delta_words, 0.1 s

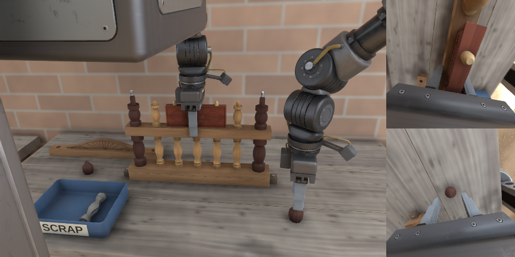R 221 429 565, 0 100 0, -27 0 -96, 52. L -8 336 751, 0 100 0, -14 0 -99, 36. Camera 495, -2 41 91, 100 4 0

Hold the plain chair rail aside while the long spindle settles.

R right 0 L down 1 away 1 open 19
